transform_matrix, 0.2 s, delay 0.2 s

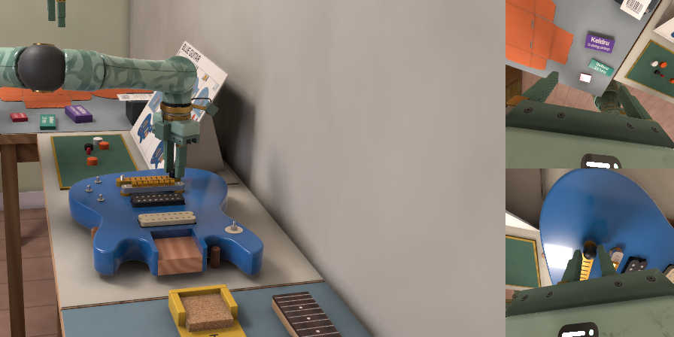R 557 -463 85, 0 0 -100, 26 -96 0, 30. L 490 320 292, 0 0 -100, 0 -100 0, 110. Base. Camera -8 -1820 627, 46 82 -34, 88 -47 7
right matrix: 0.964 0.265 -0.004 0.557 0.265 -0.964 0.000 -0.463 -0.004 -0.001 -1.000 0.085; gripper: 0.030
left matrix: 1.000 0.001 -0.001 0.490 0.001 -1.000 0.000 0.320 -0.001 0.000 -1.000 0.292; gripper: 0.110
base: 0.000 0.000 0.000

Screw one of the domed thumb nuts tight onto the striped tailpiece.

right matrix: 0.306 0.952 -0.002 0.557 0.952 -0.306 -0.004 -0.463 -0.005 -0.001 -1.000 0.086
